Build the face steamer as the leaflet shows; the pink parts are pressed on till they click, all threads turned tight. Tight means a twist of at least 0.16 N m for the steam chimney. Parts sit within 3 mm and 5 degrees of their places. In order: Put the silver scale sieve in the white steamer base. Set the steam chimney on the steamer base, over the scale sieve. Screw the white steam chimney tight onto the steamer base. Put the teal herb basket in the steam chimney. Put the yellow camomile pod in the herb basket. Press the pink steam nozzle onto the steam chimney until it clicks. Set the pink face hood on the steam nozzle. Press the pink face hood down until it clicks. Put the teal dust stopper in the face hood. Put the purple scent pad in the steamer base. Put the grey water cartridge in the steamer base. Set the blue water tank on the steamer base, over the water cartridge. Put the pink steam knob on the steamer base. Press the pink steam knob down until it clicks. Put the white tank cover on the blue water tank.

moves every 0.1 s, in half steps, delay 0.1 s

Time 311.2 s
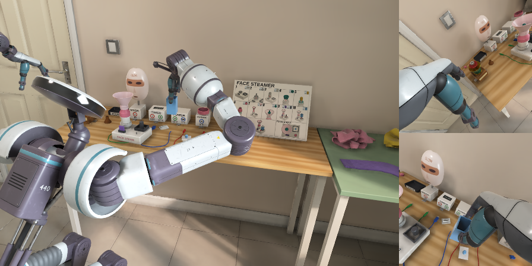C526 R466626595484599505517498598026t521525653i522588654m509555579e538621483 L296612600500600501453501412119t521514652i530370654m506370654e223643533

R381492497500514500500e458454561
R384498497500512500500e455458563
R392510499500512500500e455468563
R408520498501510502500e460476552
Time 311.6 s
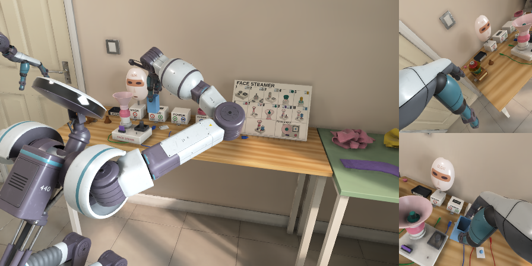C526 R442625595485599507527498596026t521525653i522588654m509555579e530613496 L296612600500600501453501412119t521514652i530370654m506370654e223644534

R431534497498508501500
R454544499500506500500
R474548500
R488544500501502502500
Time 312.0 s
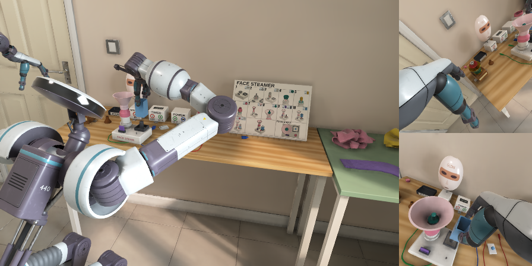C526 R429632595485599508533498594026t521525653i522588654m509555579e523610505 L296612600500600501453501412119t521514652i530370654m506370654e223644534

R497530499
R500514500
hold
hold
